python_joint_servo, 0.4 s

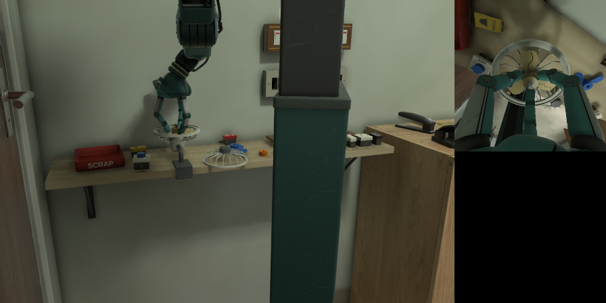R joints 73 30 56 40 -93 81, 277 -407 97, 0 0 -100, -90 -44 0, 31, tips 0 -24 152, 20 12 153, -20 12 153. Torso joints 806. Base. Camera -126 700 365, 21 -94 -28, -98 -21 -1
arm.servo_j([1.275, 0.516, 0.984, 0.690, -1.616, 1.406])
arm.gripper.move(0.031)
arm.move_thumb(0.000, -0.024, 0.152)
arm.move_index(0.020, 0.012, 0.153)
arm.move_middle(-0.020, 0.012, 0.153)
torso.move(0.806)
base.move(0.000, 0.000, 0.000)

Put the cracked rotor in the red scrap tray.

arm.servo_j([1.274, 0.517, 0.983, 0.690, -1.616, 1.406])
arm.gripper.move(0.009)
arm.move_thumb(0.000, -0.016, 0.152)
arm.move_index(0.012, 0.007, 0.151)
arm.move_middle(-0.014, 0.008, 0.151)
